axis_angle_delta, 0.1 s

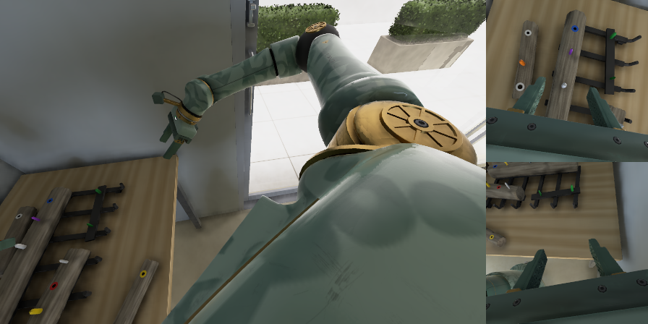R 522 -216 193, 34 61 -71, 87 -49 0, 66. L 636 222 150, 40 -38 -83, -69 -73 1, 66. Base. Head -53 52. Camera 100 -60 601, 37 -49 -79, -80 -61 0

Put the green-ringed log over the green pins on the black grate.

right position: 0.0 0.0 0.0
left position: 0.0 -0.1 2.5; rotation: -0.46 0.72 -0.52 0.2
base: 0.0 0.0 0.0
